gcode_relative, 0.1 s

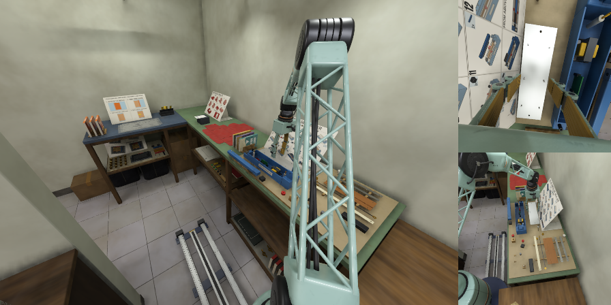R 642 -615 80, 0 0 -100, 0 100 0, 81. Base. Camera 56 162 648, 72 -45 -53, -53 -85 0

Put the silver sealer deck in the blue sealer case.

G91 G1 X0.0 Y0.0 Z-5.1
